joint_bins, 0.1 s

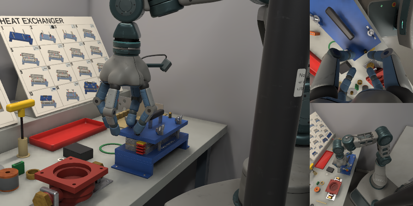R joints 54 -113 13 97 1 69 -72, 354 190 110, 1 1 -100, -64 76 0, 53, tips 0 -36 157, 36 0 158, 0 36 158, -36 0 158. Torso joints 526. Base. Camera -356 491 369, 85 -45 -26, -46 -89 5

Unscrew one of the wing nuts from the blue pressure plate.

130 131 127 130 128 128 122 81 128 128 128 128 128 128 128 128 128 128 128 128 128 128 128 128
